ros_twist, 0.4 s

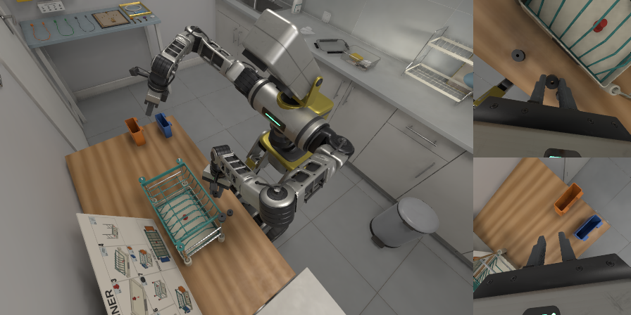R 426 -365 252, 35 -24 -91, -58 -82 0, 26. L 361 6 57, 19 10 -98, 49 -87 0, 24. Base. Camera 590 359 852, -41 -45 -79, -80 60 7

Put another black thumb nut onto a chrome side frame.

right_twist: {linear: {x: 0.000, y: 0.000, z: 0.000}, angular: {x: 0.00, y: 0.00, z: 0.00}}
right_gripper: {position: 0.026}
left_twist: {linear: {x: 0.008, y: 0.006, z: 0.211}, angular: {x: 0.00, y: 0.00, z: 0.00}}
left_gripper: {position: 0.000}
cmd_vel: {linear: {x: 0.000, y: 0.000}, angular: {z: 0.000}}
